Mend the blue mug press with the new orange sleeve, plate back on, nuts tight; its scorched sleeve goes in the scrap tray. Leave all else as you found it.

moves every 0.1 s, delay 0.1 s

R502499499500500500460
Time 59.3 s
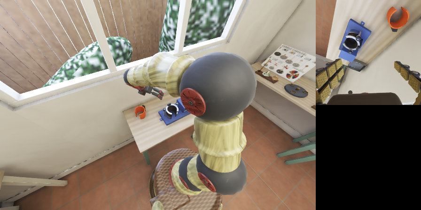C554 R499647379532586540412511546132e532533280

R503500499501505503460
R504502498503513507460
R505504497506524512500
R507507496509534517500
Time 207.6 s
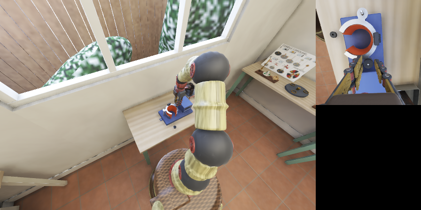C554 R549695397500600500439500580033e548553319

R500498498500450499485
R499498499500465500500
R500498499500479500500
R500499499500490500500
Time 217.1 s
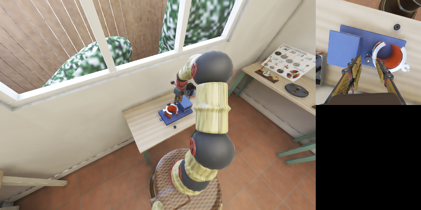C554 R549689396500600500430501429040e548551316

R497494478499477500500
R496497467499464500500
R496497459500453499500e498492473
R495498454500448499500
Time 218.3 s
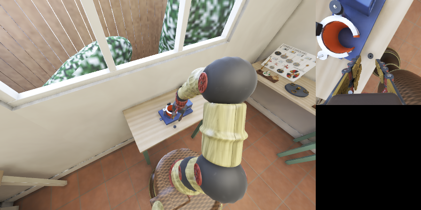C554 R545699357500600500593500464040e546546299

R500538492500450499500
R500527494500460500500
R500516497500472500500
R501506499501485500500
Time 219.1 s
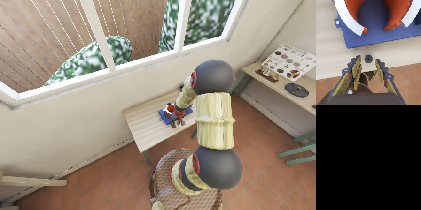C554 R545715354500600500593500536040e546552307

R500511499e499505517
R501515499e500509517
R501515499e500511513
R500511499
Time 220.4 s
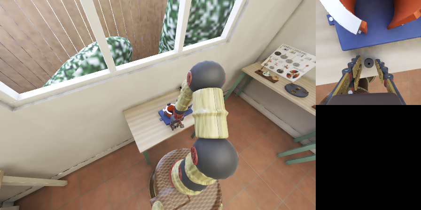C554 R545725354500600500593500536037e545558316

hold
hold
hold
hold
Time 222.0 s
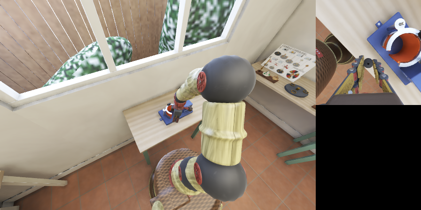C554 R542694357500600501506499600023e545542294

R484469518500447499500
R478481525500447499500
R475490529500447500500
R473495532500448500500
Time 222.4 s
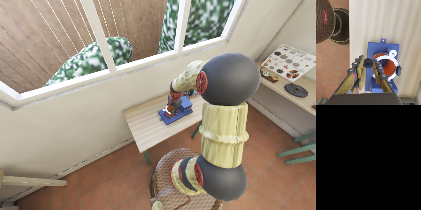C554 R533682368501600500428501569023e542540294

R473497531500449500500
R477499527500456500500
R482501520500466501500
R489504512501478501500
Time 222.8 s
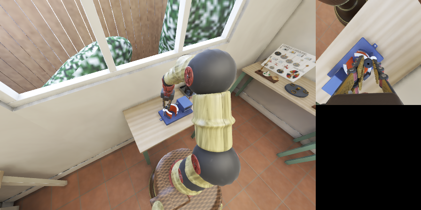C554 R523683379501600499401501513023e538543302

R495507506501488501500
R499510502
R500511500
R500510499
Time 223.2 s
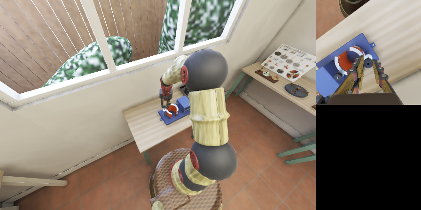C554 R521687381500600500400500502023e537546306

R500507499
hold
R501499499
hold
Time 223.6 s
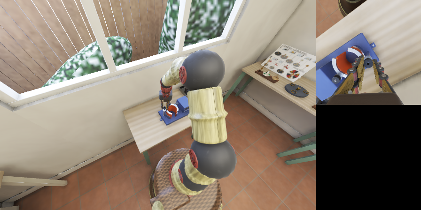C554 R521689381500600500400500502023e537546307

hold
hold
R501499500
R501500500
R501502500
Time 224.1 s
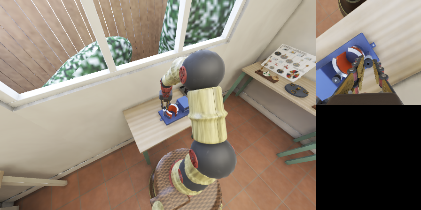C554 R522690381500600500400500502023e537547308

R501503499
R501504499
R500504499
R500504499
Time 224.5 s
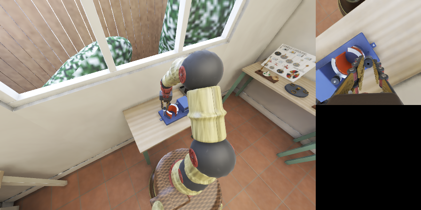C554 R522692381500600500400500502023e537547309

R501504499
R501504499
R501504499
R500504499
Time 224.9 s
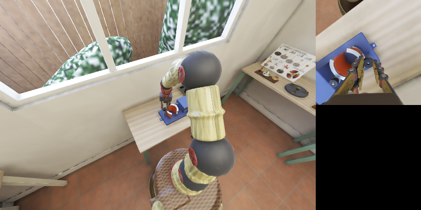C554 R522694381500600500400500502023e536548310

R501503499
R501498499
hold
hold
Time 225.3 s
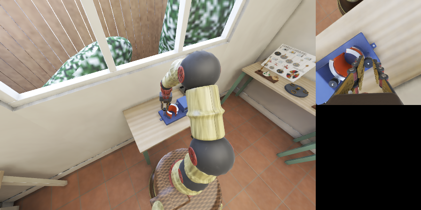C554 R522694381500600500400500502023e536549310

hold
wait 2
R500499500501524500500
R500499500501549500500
R500499500501561500500
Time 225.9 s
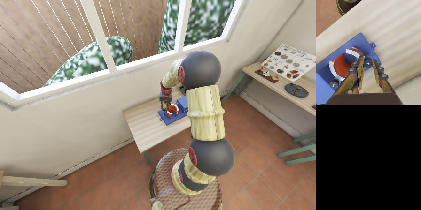C554 R522694381500600500401500515023e536548310

R500499500500561501500
R500499500500561501500
R500499500501562501500
R500499500501562501500
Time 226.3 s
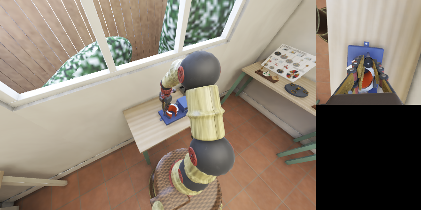C554 R522694381501600500459500591023e536549311

R500499500501562501500
R500499500501561501500
R500499500501561501500
R500499500501562501500
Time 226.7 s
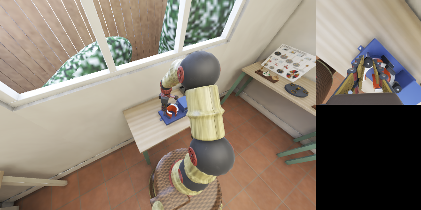C554 R522694381501600499535500594023e536549311

R500499500501562501500
R500499500502562501500
R500499500502562501500
R500499501501561501500
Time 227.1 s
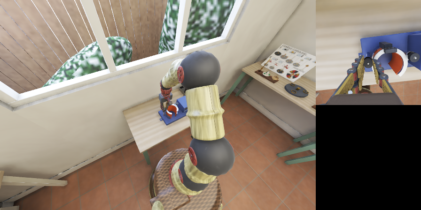C554 R522694381501600499595500530023e536549311

R500499501501561501500
R500499501501562501500
R500499501501562501500
R500499501501561501500
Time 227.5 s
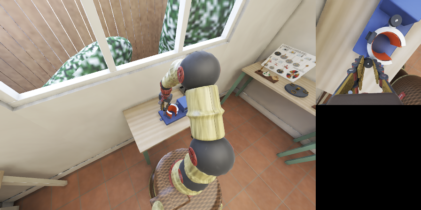C554 R522694381501600499583499445023e536549311

R501499501502561501500
R501499501502562501500
R501499501502562501500
R501499500502562501500
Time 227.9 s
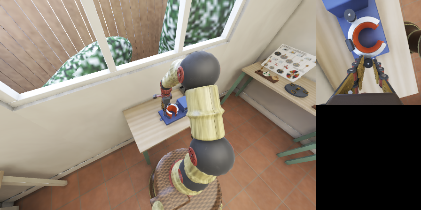C554 R522694381501600499509499400023e536549311

R501499500502561501500
R501499500501557501500
R501499500501550500510
R501499500501535500500
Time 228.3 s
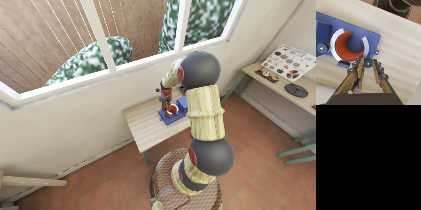C554 R522694381500600499423500436023e536549311

R501499500501521500500
R501499500501510500500
hold
hold
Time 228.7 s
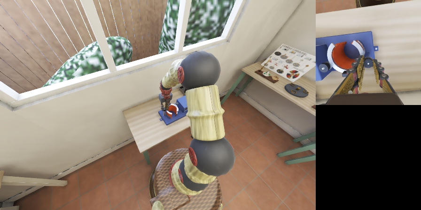C554 R522694382500600500409500460026e536549311

hold
hold
hold
R500499499500475500500
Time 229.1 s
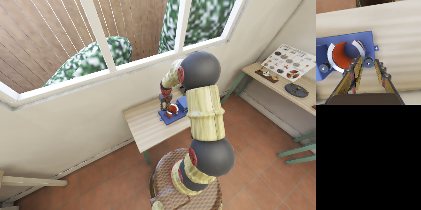C554 R522694381500600500409500460033e536549310

R500499499500450500500
R501499499500439499500
R501498499500439499500
R500498499500439499500
